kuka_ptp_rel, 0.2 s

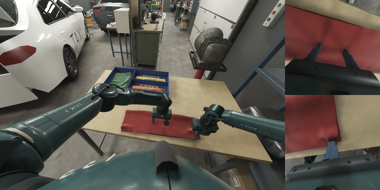R joints 66 50 -99 97 -110 66 50, 424 -253 46, 0 0 -100, 5 -100 0, 0. L joints 70 -3 -109 54 83 -65 -114, 480 -35 21, 0 1 -100, -5 100 1, 70. Torso joints 499. Base. Head 10 45. Camera 109 14 629, 70 12 -71, 17 -98 0

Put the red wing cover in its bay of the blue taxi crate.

R: PTP_REL {A1 -0.01, A2 -0.03, A3 0.00, A4 -0.06, A5 0.03, A6 0.00, A7 -0.04}
L: PTP_REL {A1 -0.47, A2 -0.28, A3 -0.03, A4 -0.80, A5 -0.10, A6 0.25, A7 -0.40}
